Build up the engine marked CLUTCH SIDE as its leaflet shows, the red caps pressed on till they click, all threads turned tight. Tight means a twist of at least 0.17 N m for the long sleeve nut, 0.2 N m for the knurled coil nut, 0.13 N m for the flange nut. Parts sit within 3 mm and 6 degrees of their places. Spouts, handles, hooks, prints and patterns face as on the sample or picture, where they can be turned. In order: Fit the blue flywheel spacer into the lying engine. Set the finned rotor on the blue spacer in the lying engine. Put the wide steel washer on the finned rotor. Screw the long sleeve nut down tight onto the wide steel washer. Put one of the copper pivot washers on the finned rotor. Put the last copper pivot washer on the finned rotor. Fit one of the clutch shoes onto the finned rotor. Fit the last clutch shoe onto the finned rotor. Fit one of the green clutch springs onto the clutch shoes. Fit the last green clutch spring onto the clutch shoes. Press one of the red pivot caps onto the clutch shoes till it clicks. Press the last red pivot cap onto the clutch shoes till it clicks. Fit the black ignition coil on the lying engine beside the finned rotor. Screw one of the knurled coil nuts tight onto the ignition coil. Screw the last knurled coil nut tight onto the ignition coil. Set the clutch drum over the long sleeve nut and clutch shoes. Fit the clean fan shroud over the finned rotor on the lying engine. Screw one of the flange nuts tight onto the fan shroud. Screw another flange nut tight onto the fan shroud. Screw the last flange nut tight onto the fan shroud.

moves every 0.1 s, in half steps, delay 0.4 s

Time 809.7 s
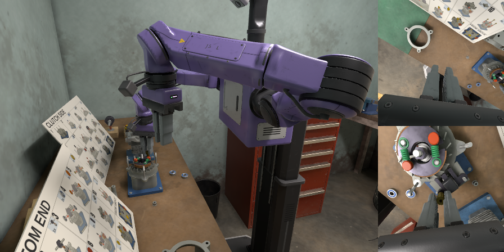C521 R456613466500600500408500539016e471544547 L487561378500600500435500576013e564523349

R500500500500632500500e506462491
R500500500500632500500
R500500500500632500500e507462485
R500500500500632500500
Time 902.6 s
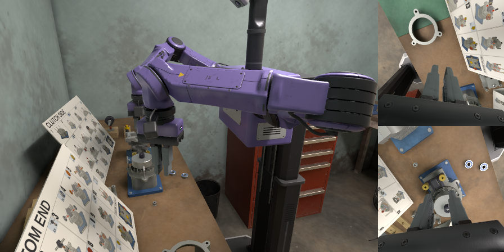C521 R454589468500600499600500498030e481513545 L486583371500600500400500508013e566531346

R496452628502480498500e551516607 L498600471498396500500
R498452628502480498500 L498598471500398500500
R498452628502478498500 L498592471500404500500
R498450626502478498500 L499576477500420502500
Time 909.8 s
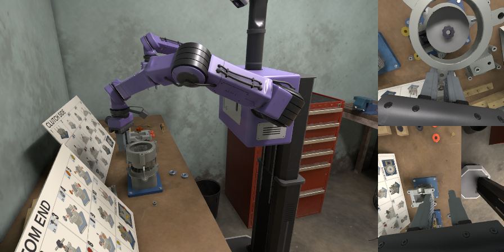C521 R453561539500600500593500536030e510526597 L438602450500600500476500403017e503520404

hold
hold
hold
L500514500
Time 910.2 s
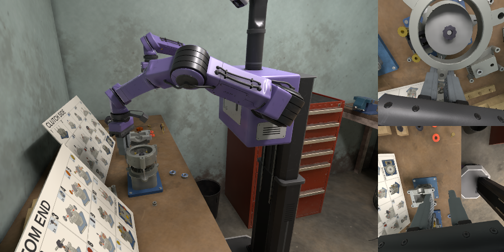C521 R452561539500600500593500536030e510526597 L438605450500600500476500403017e503521404

L500530500e492520500
L500544500e490526500
L500546500e489526502
L502540500e491520502
L500532500
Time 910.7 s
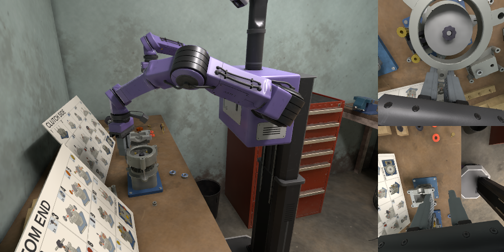C521 R453561539500600500593500536030e510526597 L438606449500600500476500403017e502522404

hold
L500506498
hold
hold
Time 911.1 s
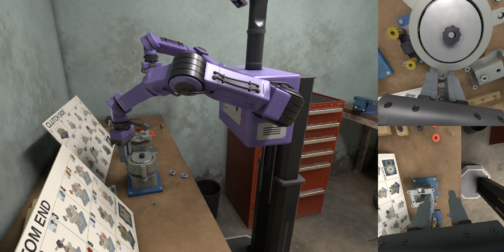C521 R453561539500600500593500536030e510526597 L438614450500600500476500403017e500526404

hold
L500500500500500500510
L500500500500500500509
hold
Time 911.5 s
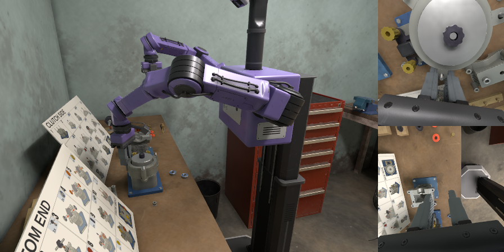C521 R453561539500600500593500536030e510526597 L438616450500600500476500403017e500526404

hold
hold
hold
R501512513500506500500 L502476500
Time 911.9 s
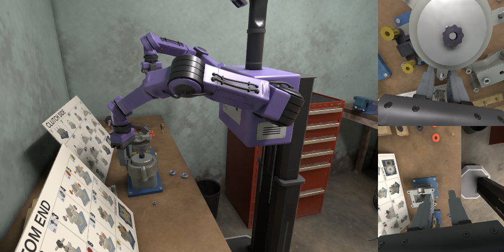C521 R453561539500600500593500536030e510526597 L438616449500600500476500403026e500526404

R502526529500516500500 L503450496
R505546552500528500500 L512418482500506500500
R506560569500536500500 L526404465500516500500e534446454
R508572579500542500500 L544408438500528500500e549446424
R508576581500544500494 L558422416500536500500e560452406
R506576581502546500500 L568434400498540498500e569462396
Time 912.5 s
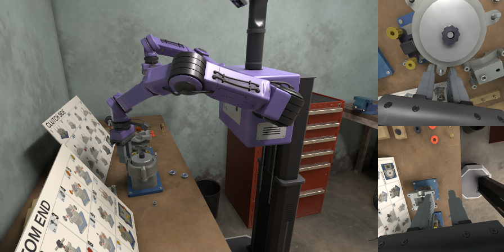C521 R453564542500600500595500531030e511527598 L438611449500600500476500403026e501524404

R505576583502546500500 L571440394498542498500
R505576585502546498500 L571442394498544498500
R507578585500546498500 L571444396500544498500
R507578585500546500500 L571442396498544498500e591500409
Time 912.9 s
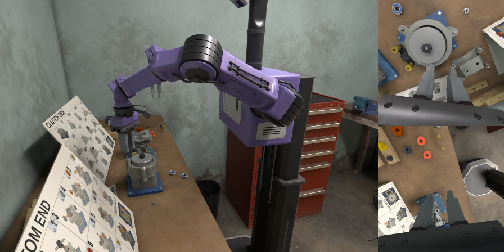C521 R454578557500600499600500503024e520545605 L447594436499600500457500410026e512513388

R507578585502546500500e549564500 L571442396498544498500e594510413
R507576585502546500500e546556497 L571442394498544498500e596518420
R507576585502548500500 L571444394498544498500e599524429
R506576587502548500500 L571444394498544498500e597532437
